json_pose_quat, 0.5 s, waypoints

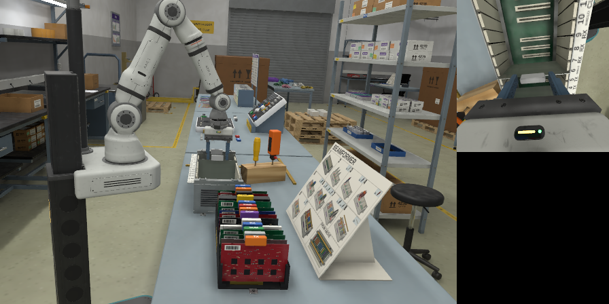R 418 -52 135, -1 -2 -100, -91 42 0, 64. Base. Camera -250 -1379 549, 46 85 -26, 88 -46 5
{"arm": {"position": [0.418, -0.052, 0.135], "rotation": [0.008, 0.538, -0.843, 0.004], "gripper": 0.064}, "base": [0.000, 0.000, 0.000]}

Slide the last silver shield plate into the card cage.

{"arm": {"position": [0.417, -0.052, 0.152], "rotation": [0.008, 0.538, -0.843, 0.005]}}
